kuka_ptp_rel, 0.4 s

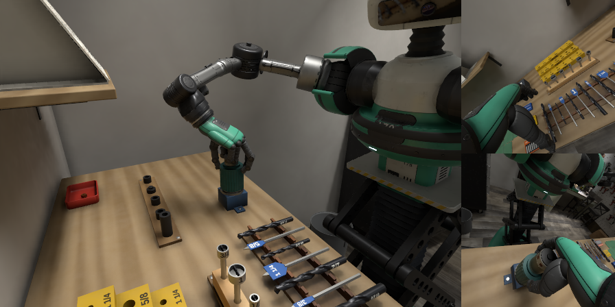R joints 116 43 -114 85 139 -94 -101, 441 -186 973, -8 -10 -99, -76 65 0, 53, tips 14 13 125, 24 81 125, 6 80 125, -10 41 58, -22 41 53. L joints 59 105 -25 133 94 -73 37, 392 325 1103, 0 0 -100, -100 0 0, 96, tips 15 12 123, 21 -106 124, 4 -106 125, -13 -107 122, -28 -104 102. Torso joints 235. Base. Camera 711 364 1247, -41 -84 -37, -89 45 -2

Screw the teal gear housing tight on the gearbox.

R: PTP_REL {A1 7.56, A2 17.63, A3 -4.93, A4 17.86, A5 -5.92, A6 27.55, A7 40.54}
R: GRIP(37.9)
R: SET_thumb({thumb_x 1.0, thumb_y -0.3, thumb_z 0.1})
R: SET_ring({ring_x -0.9, ring_y 1.5, ring_z -1.5})
R: SET_little({little_x -0.3, little_y 0.8, little_z -1.7})
L: PTP_REL {A1 0.14, A2 0.15, A3 0.09, A4 -0.02, A5 0.23, A6 -0.03, A7 -0.09}
SET_torso({t1 -0.9})
